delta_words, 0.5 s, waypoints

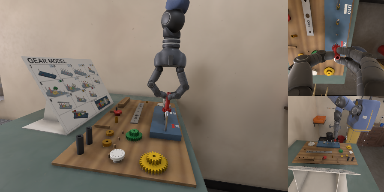R 96 127 514, 3 100 1, 99 -3 -13, 2, tips 0 -14 158, 15 11 160, -15 10 160. Base. Camera 272, 1 24 97, 100 -6 0

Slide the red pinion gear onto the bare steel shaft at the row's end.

R down 28 away 1 close 2t500503499i500497499m500498499 B500500500
